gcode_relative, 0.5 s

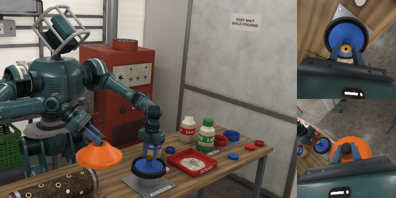R 628 -126 309, 60 54 -60, 67 -74 1, 28. L 592 165 139, 1 -2 -100, 94 34 0, 38. Base. Camera 1513 -702 797, -71 64 -30, 66 75 6

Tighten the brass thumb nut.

T1 G91 G1 X0.0 Y0.0 Z0.0 A0.0 B0.0 C0.0 S0.0
T2 G91 G1 X0.1 Y-0.3 Z0.0 A-0.1 B0.2 C2.6 S0.0
